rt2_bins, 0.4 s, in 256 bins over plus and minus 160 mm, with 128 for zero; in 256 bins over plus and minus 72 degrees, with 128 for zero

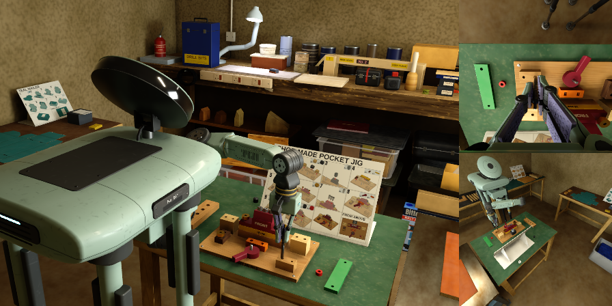R 465 -255 971, 1 -1 -100, -2 100 -1, 8. Base. Camera -629 -658 1691, 82 45 -36, 49 -87 2

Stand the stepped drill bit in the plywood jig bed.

0 128 128 124 128 128 128 255 128 128 128
